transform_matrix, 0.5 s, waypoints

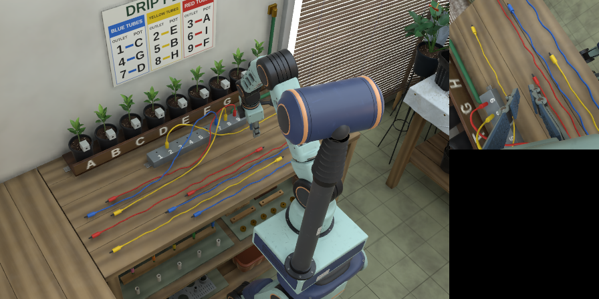R 500 -157 102, 10 -26 -96, -95 26 -17, 26. Base. Camera -536 780 1486, 54 -41 -73, -58 -82 4
matrix: -0.291 -0.952 0.096 0.500 -0.931 0.259 -0.259 -0.157 0.221 -0.165 -0.961 0.102; gripper: 0.026
base: 0.000 0.000 0.000

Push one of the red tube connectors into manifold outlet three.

matrix: -0.114 -0.993 0.035 0.469 -0.836 0.076 -0.544 -0.152 0.537 -0.091 -0.838 0.085
